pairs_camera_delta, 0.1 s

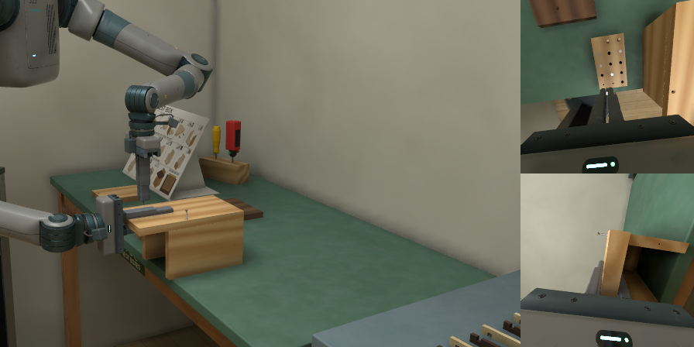R -224 101 1491, 84 -11 54, -3 97 25, 18. L -314 59 1672, -3 97 24, 55 22 -81, 6. Base. Camera 599, 3 -97 -25

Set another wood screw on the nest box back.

R: position x=+0 y=-1 z=+0 rotation rx=+0.6 ry=+0.2 rz=-0.8 grip=-18 | L: position x=+23 y=-45 z=-51 rotation rx=+0.1 ry=+0.0 rz=+0.1 grip=-6 | base forward=+0 left=+0 turn_left=+0.0
